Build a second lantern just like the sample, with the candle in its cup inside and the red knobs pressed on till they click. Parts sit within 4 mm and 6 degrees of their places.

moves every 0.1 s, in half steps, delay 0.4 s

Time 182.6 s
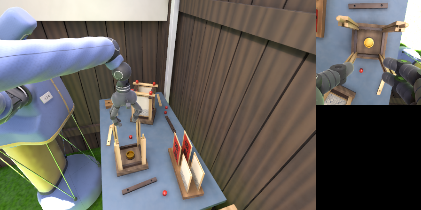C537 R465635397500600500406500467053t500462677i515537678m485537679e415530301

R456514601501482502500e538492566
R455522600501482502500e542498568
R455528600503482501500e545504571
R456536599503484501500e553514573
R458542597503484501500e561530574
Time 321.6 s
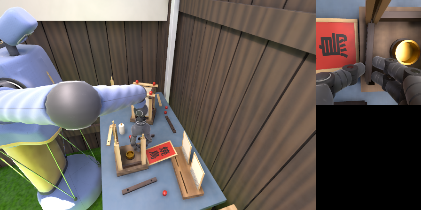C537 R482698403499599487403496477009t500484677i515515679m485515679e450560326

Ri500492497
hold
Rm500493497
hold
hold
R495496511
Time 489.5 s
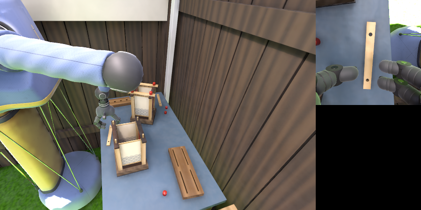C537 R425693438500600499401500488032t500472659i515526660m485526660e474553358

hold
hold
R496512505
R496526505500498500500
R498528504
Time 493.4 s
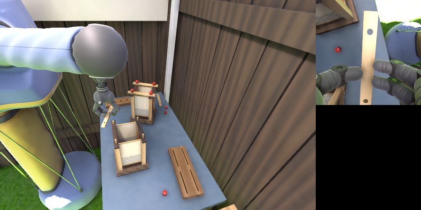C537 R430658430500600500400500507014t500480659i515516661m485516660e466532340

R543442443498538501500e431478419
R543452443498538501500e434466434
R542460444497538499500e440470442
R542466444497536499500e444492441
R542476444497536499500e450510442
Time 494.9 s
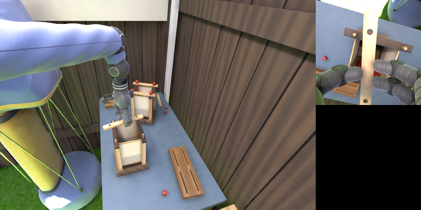C537 R466629384499600501455499589014t500480659i515516661m485516660e423519289

R498514504499500498500
hold
hold
hold
R497498499
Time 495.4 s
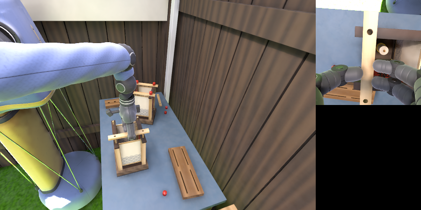C537 R472639376499600500470499595014t500480659i515516661m485516660e421525286

R498502501m500494496
R498506501
R498506501
hold
R497502502
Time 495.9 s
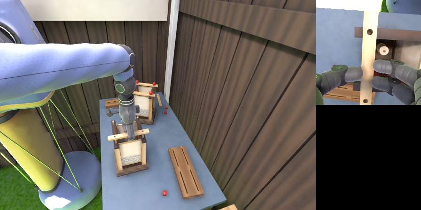C537 R472640376499600500470500595014t500480659i515516661m485516660e421525286

R497504502
R498506501
R498506501
R497506502
R497506502
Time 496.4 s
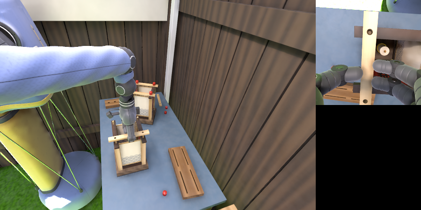C537 R472642376499600500470500595014t500479659i515516660m485516660e421526286

R497506502
R497506502
R497506502
R498506501
R498506501
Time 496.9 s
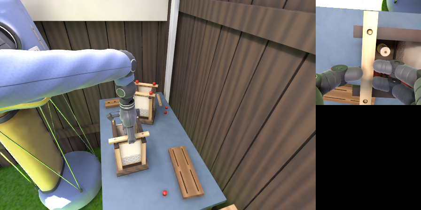C537 R472644375499600500470500595014t500479659i515516660m485516660e422527286

R497506502
hold
hold
R498498501t500506497i500495498m500495498
Rt500503498i500498499m500498499
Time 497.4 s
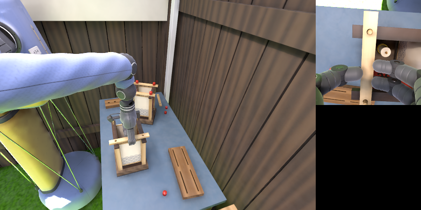C537 R472647376499600500470500595014t500479659i515516660m485516660e423528286

Rt500499500i500501500m500501500
Rt500498500i500502500m500502500
Rt500496500i500503500m500503500
Rt500495500i500507500m500506500
Rt500497500
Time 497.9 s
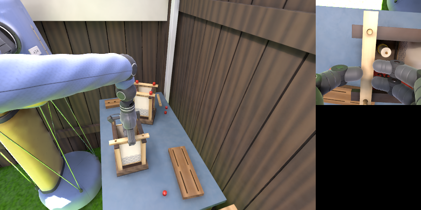C537 R472647376499600500470500595014t500479659i515516660m485516660e423528286

Rm500504500
hold
hold
hold
hold
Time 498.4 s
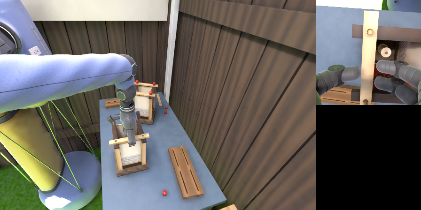C537 R472647375499600500470500595025t500475659i515523660m485522660e423528286

R497476502t500497500i500503500m500503500
R497452507
R504440534500494500500e514470517
R512440567500486500500e541452545
R521450593500480500500
R521464604498476501500
R521472607500476500500
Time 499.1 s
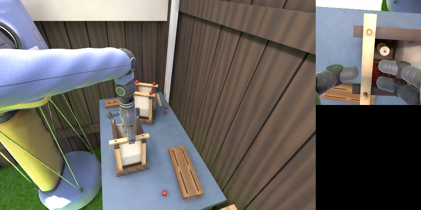C537 R472641376500600501470499595031t500472659i515526660m485526660e422527286

R523476606500476500500e565466584
R520480606502474499500e561466587
R521482607502474499500
R519486608502476499500
R522488609502476499500
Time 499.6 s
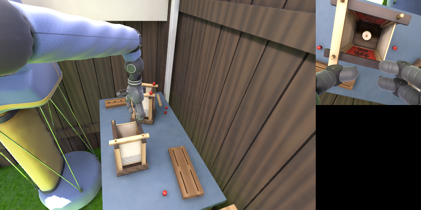C537 R478631402500600500451500587032t500472659i515527660m485526660e438515304

R522492609500476500500e549488595
R523492611500476500500e545486596
R523494611502474499500e540492596
R522496609502474499500e536496594
R521500607502476499500e533500596
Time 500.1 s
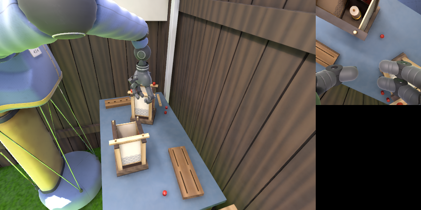C537 R485627431500600499432500573032t500472659i515527660m485526660e455507331

R521502607502476499500e529502597
R522502609502476499500e526506601
R522504609502476499500e522508602
R521508607502474499500e519510604
R521510607501474497500e516514603
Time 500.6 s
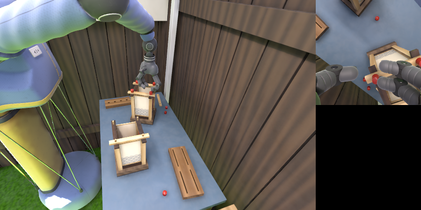C537 R491627461499600499417500555032t500472659i515527660m485526660e466504360

R521512607501476497500e511516604
R521518607502476499500e507520605
R523520606502476499500e503522605
R521522604501476497500e498524606
R520528603501476497500e495530608
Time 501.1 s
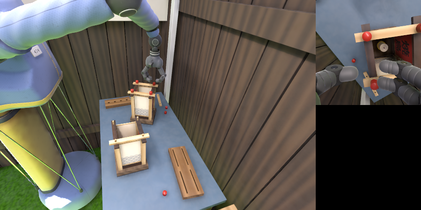C537 R498630490499600499406499534032t500472659i515527660m485526660e471505390

R519534601501478497500e492538608
R521540600502478496500e488540608
R520548596503478498500
R518558590502480499500
R518566582501480497500
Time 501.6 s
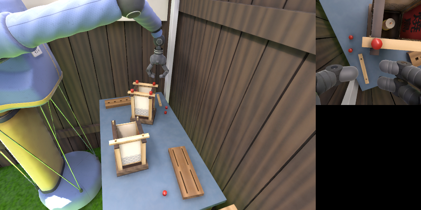C537 R504637519498600499401499511032t500472659i515527660m485526660e471510420

R514580569501484497500
R510590554502488496500e486592568
R507600534502492496500e493606546
R503606515e496606529
R501610502e500608517
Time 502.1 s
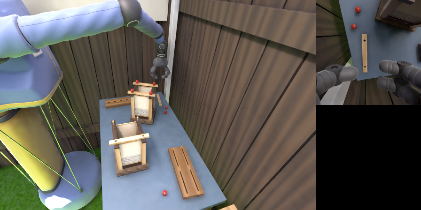C537 R510653544498600499400498491032t500472659i515527660m485526660e466523450

R499612496501500497500e492606513
R498610494e488606514
R497604495e484604519
R497584495
R499560496
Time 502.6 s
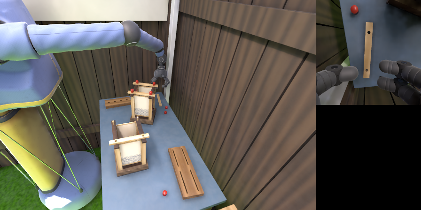C537 R512682551499600499401499487032t500472659i515527660m485526660e464549462

R499528496
R496508498
hold
hold
hold
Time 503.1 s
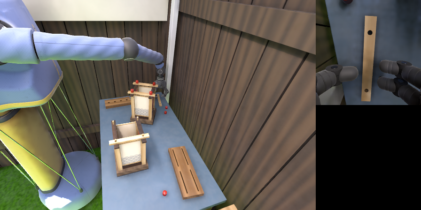C537 R512705550499600499401499487032t500472659i515527660m485526660e460571466

hold
R499498498
R498498497
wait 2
R497498499
hold
R496506501
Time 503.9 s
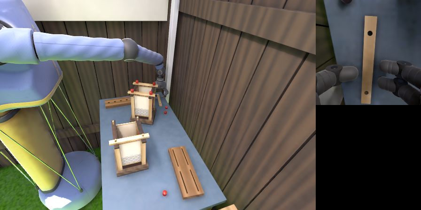C537 R512705550500600499401500487032t500472659i515527660m485526660e460571465

R496518501
R496526501
R497524499
R497516499
hold
R496498498
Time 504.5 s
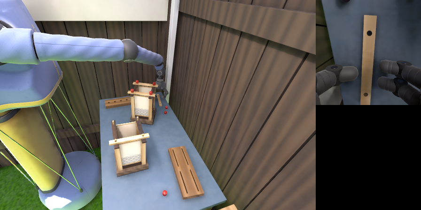C537 R512707550500600499401499487032t500472659i515527660m485526660e460573466

hold
hold
Rt500507500i500494500m500495500
hold
Rm500495500
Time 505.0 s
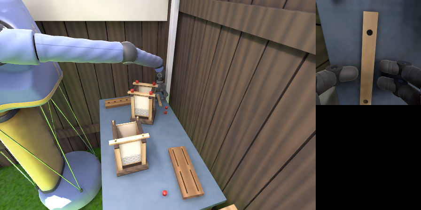C537 R511711550500600499401499487032t500472659i515527660m485526660e458576467

Rt500503500i500494500m500495500
Ri500495500m500495500
Rt500503500i500494500m500495500
Rt500504500i500494500m500495500
Rt500499499i500499500m500495500
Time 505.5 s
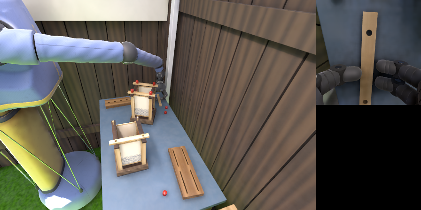C537 R511711550500600500401500487021t500478659i515521660m485522660e458576467

Rt500501498i500498498m500499499
Rt500504497i500497498m500498498
Rt500507496i500496497m500497497
Ri500495498m500496498
Rt500507497i500494498m500495498
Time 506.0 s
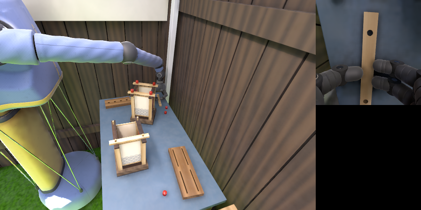C537 R511711550500600500401500487014t500479660i515516661m485516661e458576467

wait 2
R497476499t500507496i500494497
R497450499
R499420498
R497402499
R497392499
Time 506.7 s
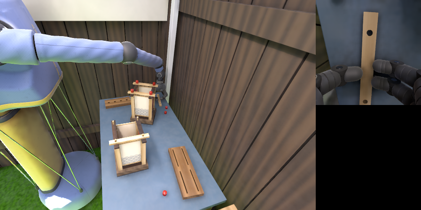C537 R511711550500600499401499487014t500479659i515516661m485516660e458576467

R497392499
R496390501
R497390499
R496392501
R497392499
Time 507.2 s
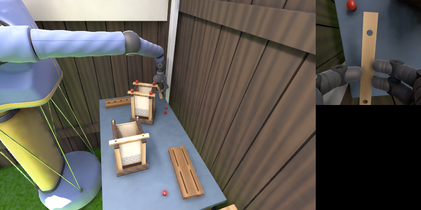C537 R511684550501600500401501487014t500479659i515516661m485516660e465557459

R494392492499502503500
R489392481499504503500e499422481
R485400464498510501500e500412466
R481408448498516501500e502410447
R475422432499520503500e510430430
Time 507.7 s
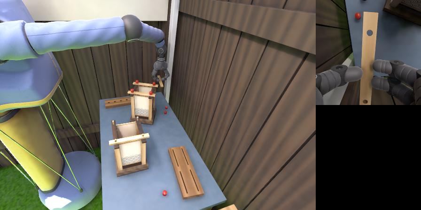C537 R511658550500600500401500487014t500479659i515516661m485516660e466542455

R471432420499522503500e514446415
R469444414499524503500e507438415
R466454409499526503500e504444412
R464462406498526501500e509468404
R463468404498528501500e511484400
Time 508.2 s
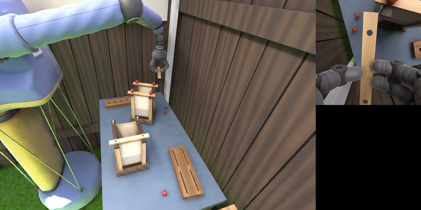C537 R506633537500600500400500500014t500479659i515516661m485516660e468518440

R464476403499528503500e506484403
R464480403499528503500e493464410
R462484400498528504500e489466410
R460486401498528504500e493484405
R462492400499530503500e495500401
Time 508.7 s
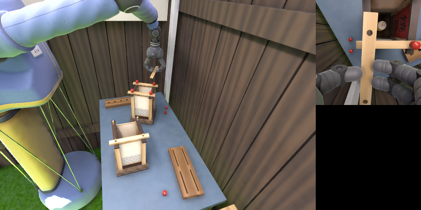C537 R498622511501600500403501524014t500479659i515516661m485516660e471505412

R465496400498530501500
R464500399498528501500
R462502400499528503500
R461504403499528503500e480510402
R461506403497528502500
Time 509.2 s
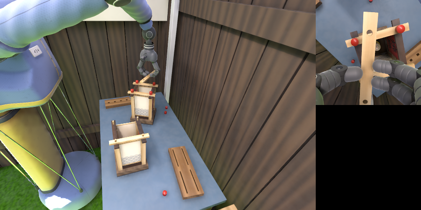C537 R488619483501600501413500549014t500479659i515516661m485516660e468498385

R461506403497528502500
R463508401498528501500
R463512401498528501500e466518402
R464516403498528501500e463520404
R463518404498528501500m500494496e460528404
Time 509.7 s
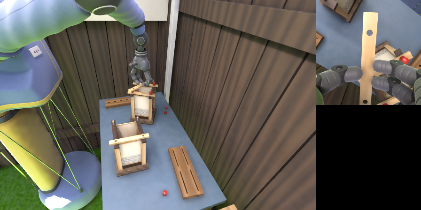C537 R479620456500600500429500571014t500479659i515516661m485516660e463500357

R463524404498528501500e457536403
R464528406498528501500e454538405
R466534409498526501500e452536414
R470540421498522501500
R474544438498518501500
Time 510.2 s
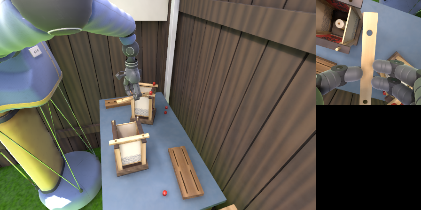C537 R469625428500600500451500587014t500479659i515516660m485516660e454505330

R484540467
R493530490499504498500
R498514501
hold
hold
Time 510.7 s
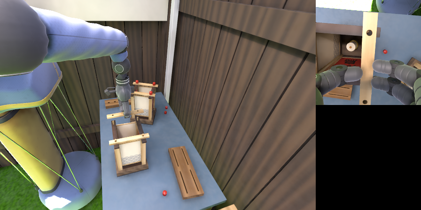C537 R462637407499600501470499595014t500479659i515516660m485516660e442517307

hold
hold
hold
R498498504
R496496505
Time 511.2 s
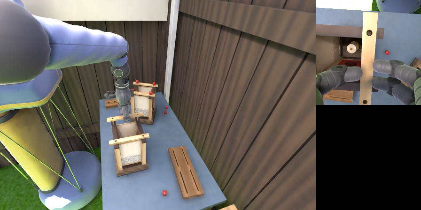C537 R462639406500600500471500596014t500479659i515516660m485516660e442518307

R498496504
hold
hold
hold
R497500502
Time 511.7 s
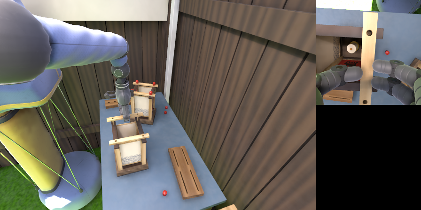C537 R462639407500600500471500596014t500479659i515516660m485516660e442518307

R495504503
R495506503
R496506501
R497504499
R498502501
R498502504
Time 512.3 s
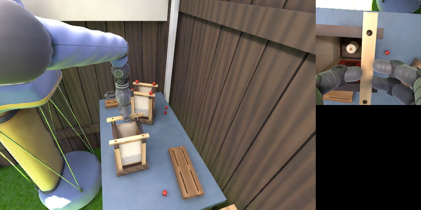C537 R462640407500600500471500596014t500479659i515516660m485516660e443519308

R497506502
R497506502
R497506502
R497506502
R497508502
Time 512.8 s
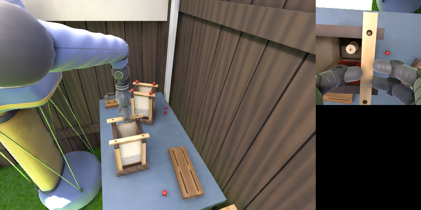C537 R462642407500600500471500596014t500479659i515516660m485516660e443520308

R497506502e499502498
R498506501
R498506501
R497506502
R497504502
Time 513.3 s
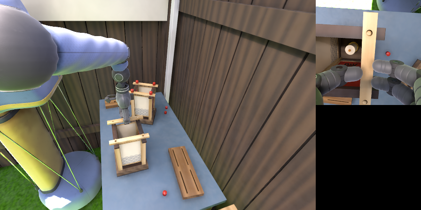C537 R462645407500600500471500596014t500479659i515516660m485516660e444521308

R498502501
hold
R497496502
hold
R497498502
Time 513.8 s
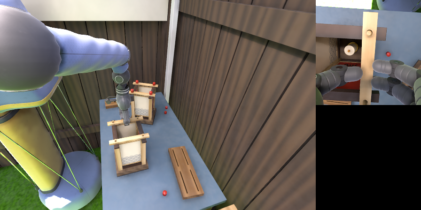C537 R462647407500600500471500596014t500479659i515516660m485516660e444522309

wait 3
Rt500505498i500497499m500497499
R498498501500500500500t500501500i500499500m500499500
Rt500499500i500501500m500501500
Rt500497500i500503500m500503500
Rt500496500i500504500m500504500
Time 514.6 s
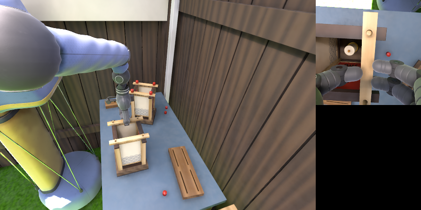C537 R462647407500600500471500596014t500479659i515516660m485516660e444522309

Rt500496500i500507500m500507500
hold
Rt500499499
Rt500500499
hold
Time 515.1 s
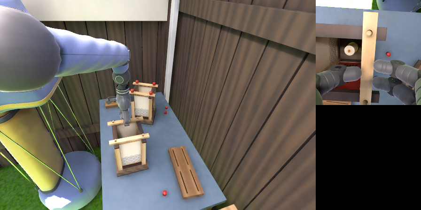C537 R462647407500600500471500596019t500477659i515518660m485518660e444522309

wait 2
R497482502
R497466502
R498460504
R498466504
R497480502
